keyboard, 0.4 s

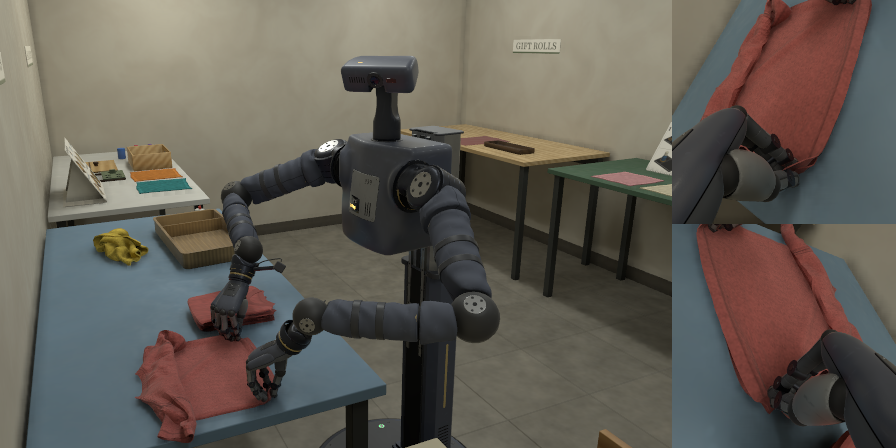R -262 707 1337, -1 100 -2, -39 -2 -92, 0, tips 15 41 125, 22 46 124, 5 50 126, -12 47 122, -28 49 109. L -149 707 1094, 0 100 -1, 95 0 -32, 0, tips 15 -39 126, 21 -52 126, 3 -53 126, -12 -47 122, -28 -49 109. Base. Camera 724, 0 30 96, 100 1 0

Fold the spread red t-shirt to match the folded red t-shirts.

R> d5 r14 w3 L> d6 r13 w2
